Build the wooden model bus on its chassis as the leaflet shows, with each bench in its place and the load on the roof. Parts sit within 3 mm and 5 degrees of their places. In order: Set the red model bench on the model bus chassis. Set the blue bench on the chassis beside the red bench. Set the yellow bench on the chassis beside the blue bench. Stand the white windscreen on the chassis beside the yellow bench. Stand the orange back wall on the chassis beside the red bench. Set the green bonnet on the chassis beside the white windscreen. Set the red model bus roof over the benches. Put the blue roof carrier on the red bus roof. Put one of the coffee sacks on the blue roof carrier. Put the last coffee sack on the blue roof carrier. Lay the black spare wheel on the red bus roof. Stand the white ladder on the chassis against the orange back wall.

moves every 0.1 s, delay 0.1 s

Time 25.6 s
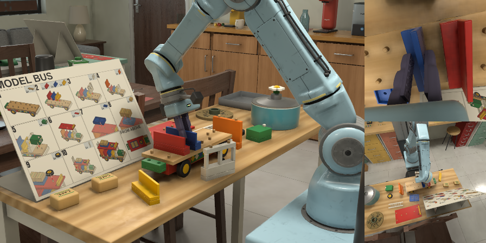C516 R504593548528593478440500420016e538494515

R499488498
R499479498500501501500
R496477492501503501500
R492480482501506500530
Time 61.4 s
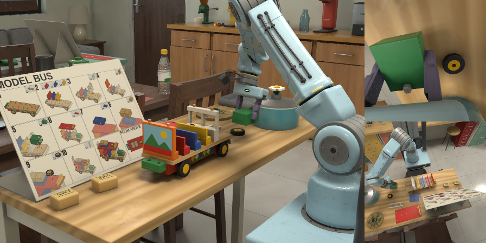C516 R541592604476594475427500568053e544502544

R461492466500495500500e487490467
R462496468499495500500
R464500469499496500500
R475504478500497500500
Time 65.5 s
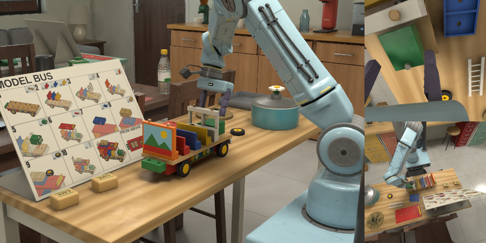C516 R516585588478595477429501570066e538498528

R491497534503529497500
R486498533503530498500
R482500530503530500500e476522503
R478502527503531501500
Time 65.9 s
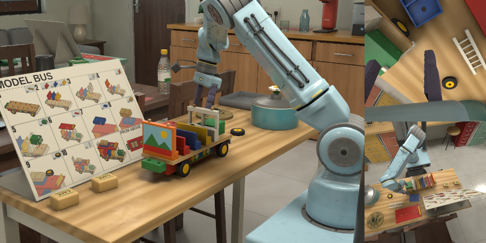C516 R512583603475596490465500594066e531504531

R474505524502531502500
R470506519502530503500
R466508516503530504500
R462511512502529505500
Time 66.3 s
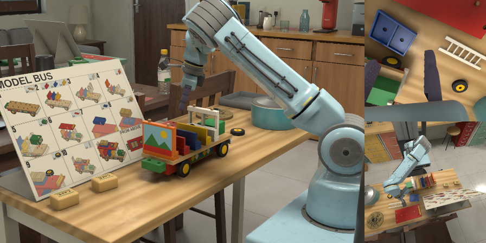C516 R498586613472596508516497599066e517518530

R459515510502529506500
R458520508502527507500
R459524506501524507500
R472521505501515505500e482532495
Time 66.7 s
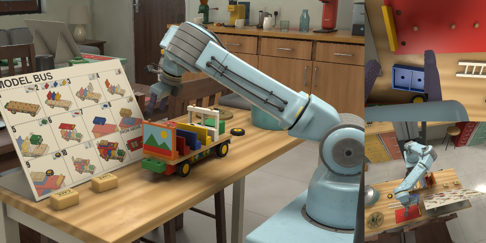C516 R482593616469593519551499586066e508530527

R484517504501507502500
R493509502
hold
R500500500
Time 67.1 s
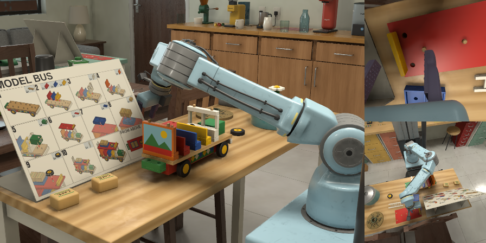C516 R476599618469592523560500580066e503540526

hold
R500501500
R499505499500500501500
R499510499
R499517499
R499521499500500500492
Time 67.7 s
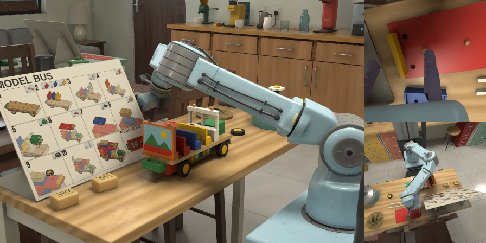C516 R476601617468592523560500580066e502541526

R499520499
R500514500
hold
R500502500
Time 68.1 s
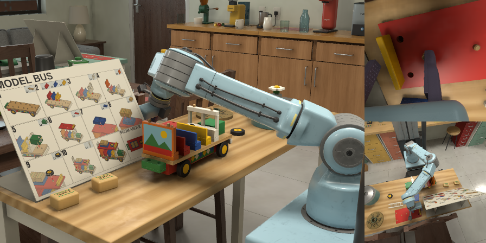C516 R476609617468592523560500580066e501545526

hold
hold
R500500500500500500487
hold
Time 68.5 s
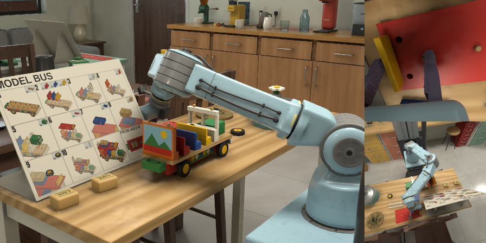C516 R476609617468592523560500580058e501545526

hold
hold
hold
R500500500500500500487
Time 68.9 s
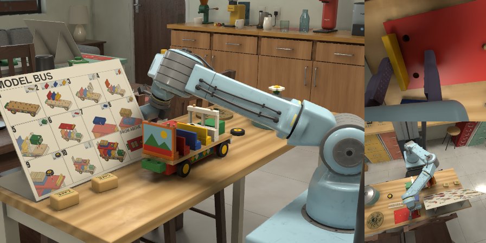C516 R476609617468592523560500580045e501545526

hold
hold
hold
R500500500500500500489
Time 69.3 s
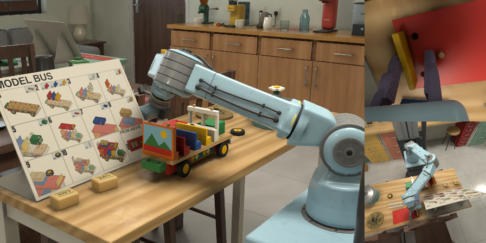C516 R476609617468592523560500580032e501545526

hold
hold
hold
R500500500500500500493
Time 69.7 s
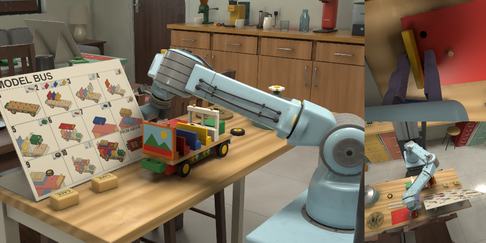C516 R476609617468592523560500580021e501545526

R500501500
R501504500
R502506499
R501507499
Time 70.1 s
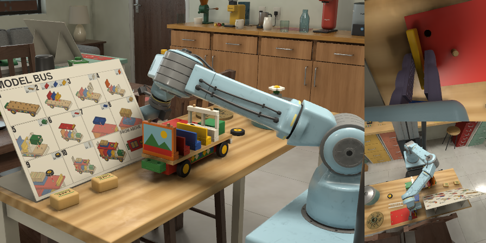C516 R476610617468592523560500580014e501545526

R500506500
hold
R500501500
R500500500500500500486
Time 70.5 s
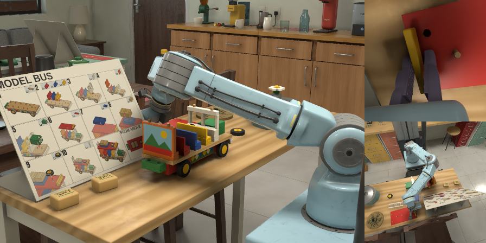C516 R476612617468592523560500580014e501546526

hold
hold
hold
hold
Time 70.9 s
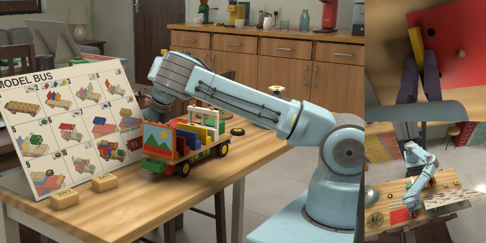C516 R476612617468592523560501580008e501546526

hold
hold
hold
R501491500
R502481499501499500500
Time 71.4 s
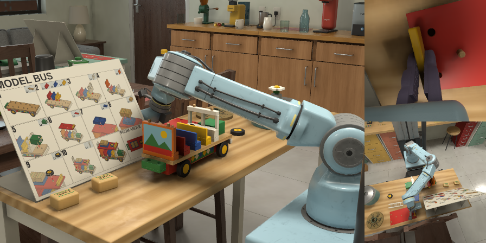C516 R476611617468592523560501580008e501545526

R509470496501494500500e507478497
R518464493500488500500e513468498
R529463489500482499500e521457501
R537466486500477499500e528451504
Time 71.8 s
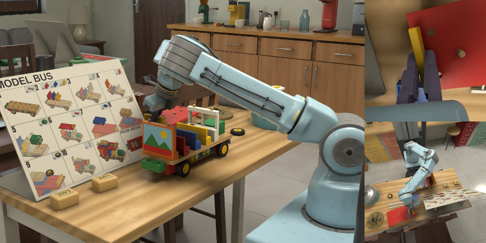C516 R483597614464592518545500589008e507532525

R540472485500474499500e532453507
R542476485500473499500e535457508
R541479485499473499500e535462509
R540481486499474499500
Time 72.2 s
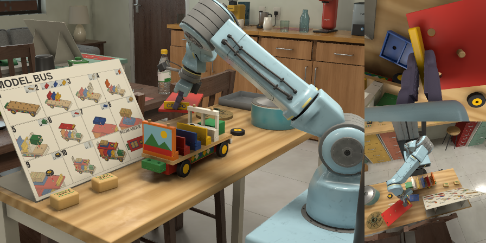C516 R501586608460592503507500600008e521513529

R538484486500474499500
R537485486500473499500
R534487488500473499500
R533488489500473500500
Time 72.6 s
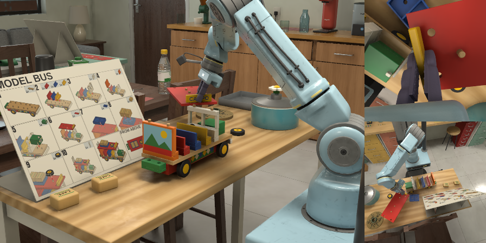C516 R517579602463592487467500595008e536501533

R530488489500474500500
R528489490500474499500
R525491491500473499500
R523491492500473500500
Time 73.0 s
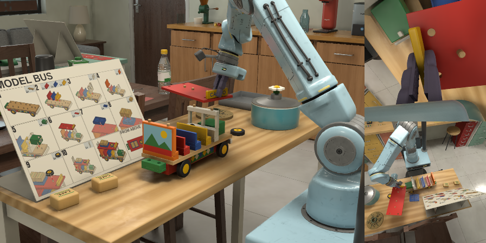C516 R528575598470592476437500578008e544497535

R519492492500473500500
R516493492501473500500
R512494492501474500500
R509494492500474500500e504498499
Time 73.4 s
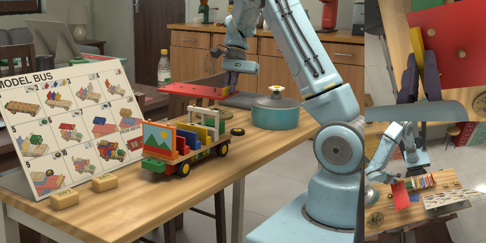C516 R536572594481592466412499547008e552493537

R506494493500474499500
R502495492500474499500
R499495491500473500500
R496496491500474501500
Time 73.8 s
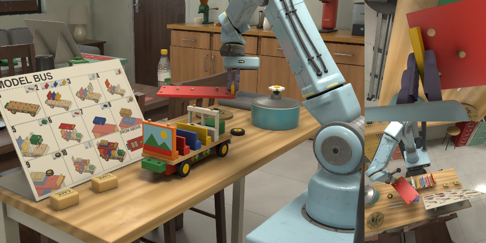C516 R538569590499592461400500503008e554492535

R492497491500474500500
R489498490500474500500
R485499488500474500500
R482499487500474500500
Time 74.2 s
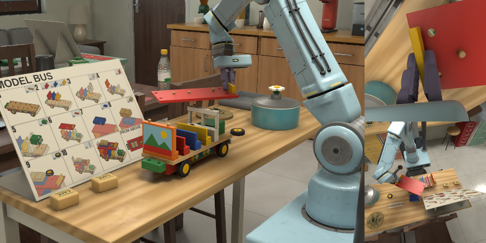C516 R533569586514592464407500464008e553491533

R479500486500474500500
R478501485500475500500
R477502483500475501500
R479503483499478501500
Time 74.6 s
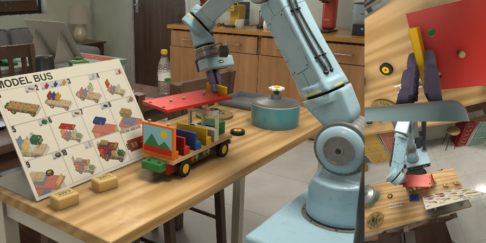C516 R524569579527592472428500431008e550491528

R486503484499485500500
R492504486500492500500
R497502491500497500500
hold
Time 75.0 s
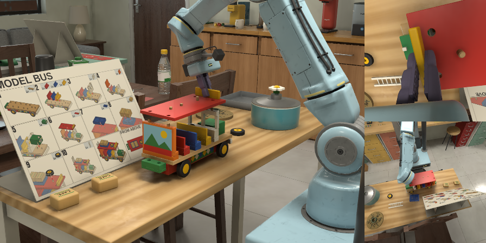C516 R520571573531592477439500421008e549490525

R500500500
hold
hold
R500502500499499500500
R499504499
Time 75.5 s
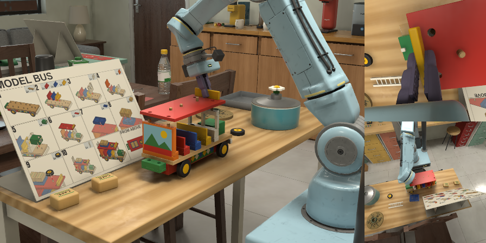C516 R520571573531592477439500420008e549490525

R499506499
R499506499499500501500
R500505500
R500505500499500500500
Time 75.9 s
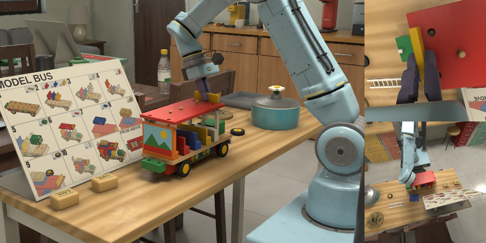C516 R519574573531592476440499420008e548491526

R500505500
R500506500
R500505500
R500504500
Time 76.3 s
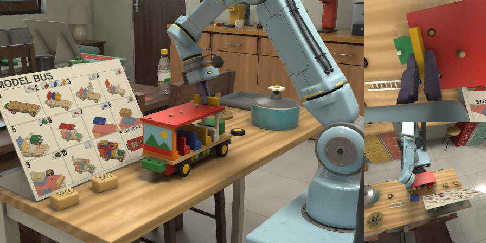C516 R519576573531592475440499420008e547492527

R500500500
hold
hold
hold
hold
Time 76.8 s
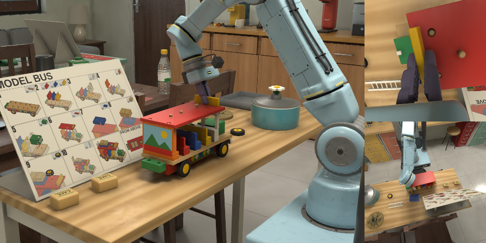C516 R519576573531592475440499420008e547492527

hold
R500500500500500500510
hold
hold
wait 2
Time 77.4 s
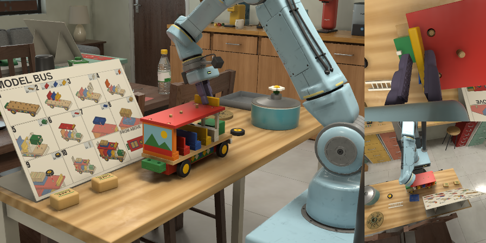C516 R519576573531592475440499420018e547492527

hold
R499499499
R498497498
R499488498
R499479500
R494475504499502499500
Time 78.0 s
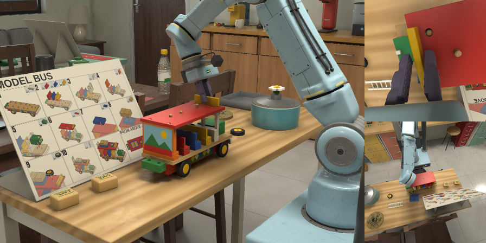C516 R519573572531592475440499420018e548491526

R485479510498504498518
R474492517497507496500
R465506523496509495500
R464525524495508495500
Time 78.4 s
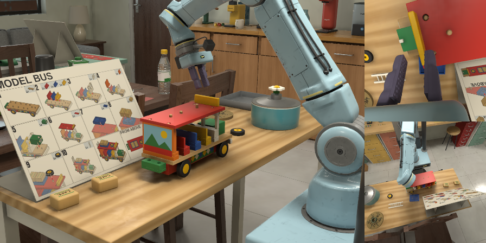C516 R513565576532590471435499424031e544494529

R468538522496507496500
R475547517497506497500
R480551513498504498500
R485552510499503498500
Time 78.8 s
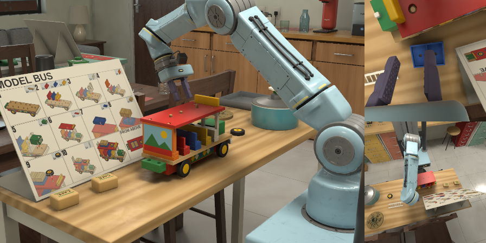C516 R498582586535586462427499432036e528516545

R488551508
R493539505500501500500
R496526503
R498513501
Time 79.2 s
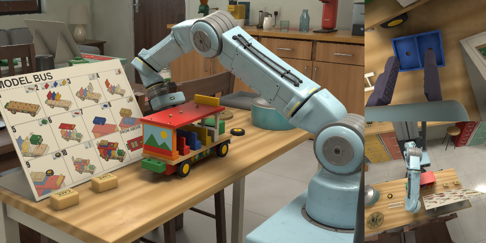C516 R494601589535585461426500433036e522527550

R499505500
hold
hold
R503503503500500500495
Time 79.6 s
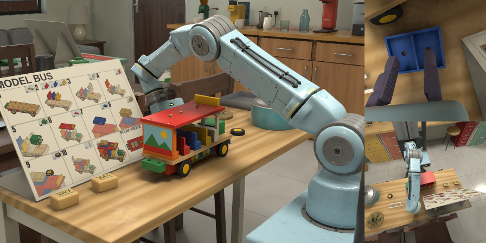C516 R493603589535585461425500433036e522527550

R505507505500500500487
R506514507500501499500e497509504
R505518506500501499489e495511504
R503517503
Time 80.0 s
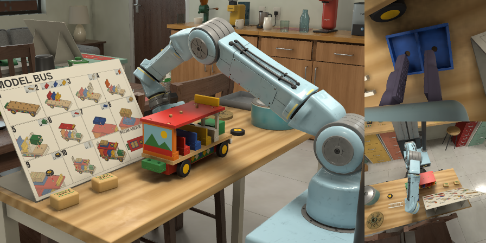C516 R495607591535585460425500434021e522529551

R502512501500500500496
R501506501
R502502502
R502500502
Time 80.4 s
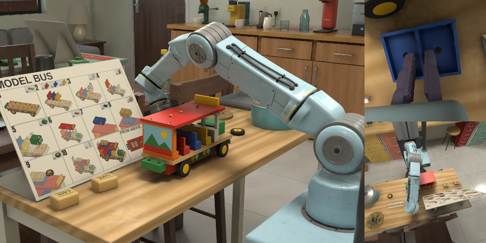C516 R496612592535585460425500434012e520532552

R501500501
R500500500500500500487
R500500500
hold
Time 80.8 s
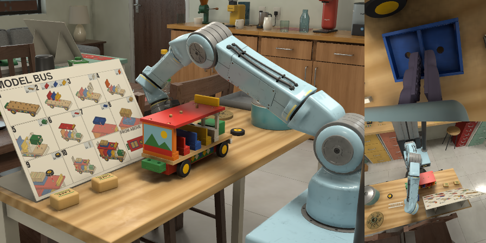C516 R497612592535585460425500434003e521532553

hold
hold
hold
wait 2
R500492500
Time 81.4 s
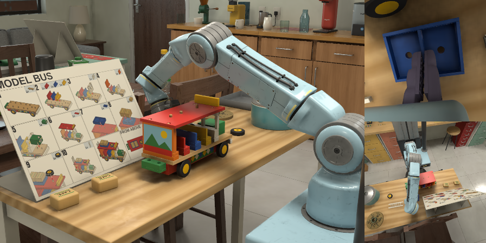C516 R497612592535585460425500434002e521532553

R500482500
R499468499
R497458497
R493452494500499500500
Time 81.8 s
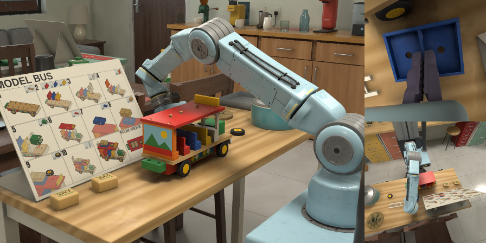C516 R496604592535585460425500434002e522528551

R490452490499498500500
R486451485499498500500
R484455481500497500500
R482459474500496500500
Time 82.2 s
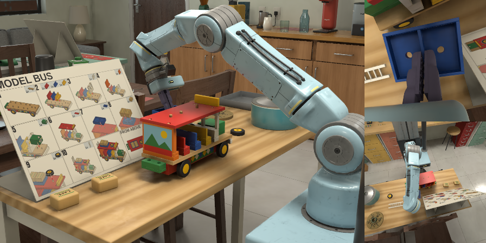C516 R491580587536585461427500432002e525519546

R483463467499496500500
R487471460499496500500
R493480455500495500500
R503489452500494500500e508473462
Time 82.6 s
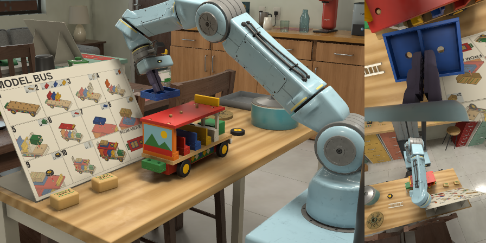C516 R485566572538585463431500428002e527510535

R512497451500494500500
R521504456500495500500
R525509464499495500500
R521510475499496500500
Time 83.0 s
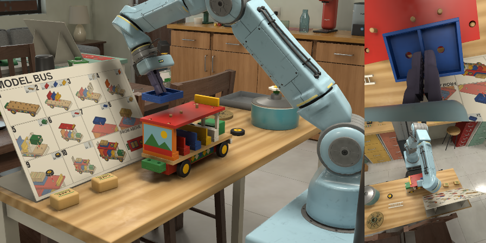C516 R490565554541585467437500423002e532500522

R514509485
R507505494
hold
hold
